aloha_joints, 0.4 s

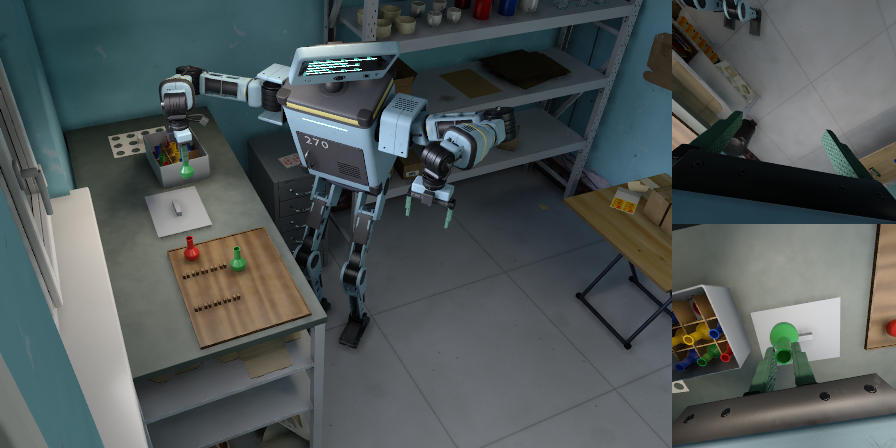R joints 116 83 -79 117 97 -102 72, 385 -428 203, 0 0 -100, 59 80 0, 22. L joints 21 111 12 112 113 -90 25, 378 456 262, 0 0 -100, 0 100 0, 110. Torso joints 438. Base. Camera 1763 779 1376, -70 -32 -64, -43 90 3
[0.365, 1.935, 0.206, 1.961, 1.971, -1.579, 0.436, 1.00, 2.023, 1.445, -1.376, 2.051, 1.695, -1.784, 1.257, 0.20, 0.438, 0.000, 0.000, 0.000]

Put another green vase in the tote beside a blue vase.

[0.364, 1.936, 0.206, 1.961, 1.970, -1.578, 0.436, 1.00, 1.989, 1.688, -1.340, 2.015, 1.678, -1.798, 0.975, 0.00, 0.438, 0.000, 0.000, 0.000]
